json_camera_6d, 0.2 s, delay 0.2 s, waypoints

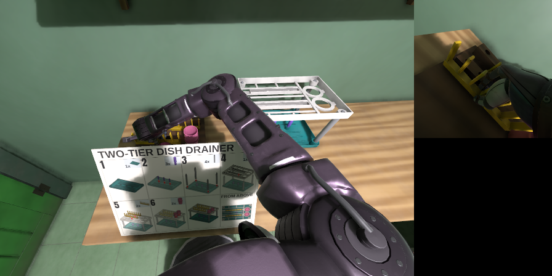R -219 9 667, 1 62 78, -17 -77 61, 11, tips 13 24 104, 17 49 105, 3 47 105, -10 45 102, -24 45 91. Base. Camera 565, 0 -62 -78
{"arm": {"position": [-0.219, 0.009, 0.667], "rotation": [-0.985, 0.138, -0.102, -0.171, -0.770, 0.614], "gripper": 0.011, "thumb": [0.013, 0.024, 0.104], "index": [0.017, 0.049, 0.105], "middle": [0.003, 0.047, 0.105], "ring": [-0.010, 0.045, 0.102], "little": [-0.024, 0.045, 0.091]}, "base": [0.000, 0.000, 0.000]}

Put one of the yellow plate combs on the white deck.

{"arm": {"position": [-0.216, -0.054, 0.621], "rotation": [-0.985, 0.133, -0.108, -0.171, -0.772, 0.612], "gripper": 0.000, "thumb": [0.014, 0.038, 0.100], "index": [0.017, 0.041, 0.102], "middle": [0.003, 0.043, 0.103], "ring": [-0.010, 0.043, 0.101], "little": [-0.023, 0.044, 0.092]}, "base": [0.000, 0.000, 0.001]}
